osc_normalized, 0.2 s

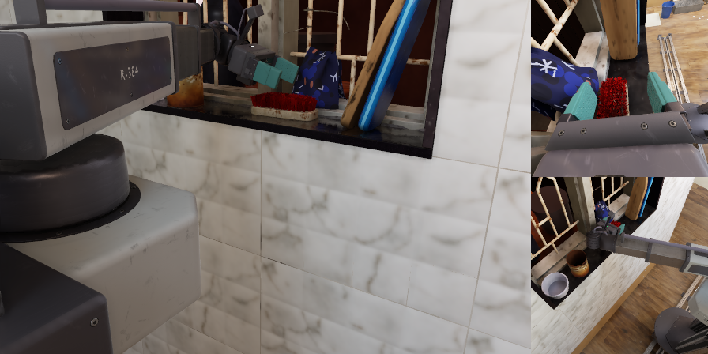R 654 125 1304, 13 -93 -34, -99 -14 0, 80. Base. Camera -168 -391 1425, 78 53 -33, 56 -83 1

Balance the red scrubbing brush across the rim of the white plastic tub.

[0.040, 0.056, -0.107, 0.157, 0.033, 0.048, -0.70, 0.000, 0.000, 0.000]
